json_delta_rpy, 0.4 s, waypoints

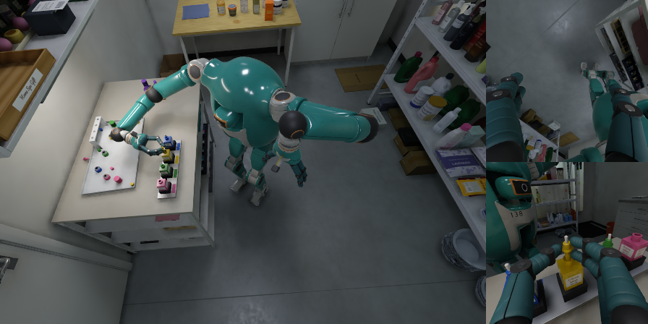R 421 -217 972, -32 94 -12, 95 32 -4, 11, tips 0 -15 146, 12 12 147, -12 12 147. L 308 388 1193, 0 0 -100, 0 -100 0, 126, tips 0 75 145, 12 -74 147, -12 -74 147. Base. Camera 675 529 1874, -40 -34 -85, -59 81 -5

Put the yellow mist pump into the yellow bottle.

{"right": {"position": {"x": 0.0, "y": 0.0, "z": -0.8}, "grip": 0.15, "thumb": {"thumb_x": 0.0, "thumb_y": -4.6, "thumb_z": -0.2}, "index": {"index_x": 0.0, "index_y": 5.0, "index_z": -0.1}, "middle": {"middle_x": 0.0, "middle_y": 4.4, "middle_z": -0.3}}, "left": {"position": {"x": 0.0, "y": -0.1, "z": 0.3}}}
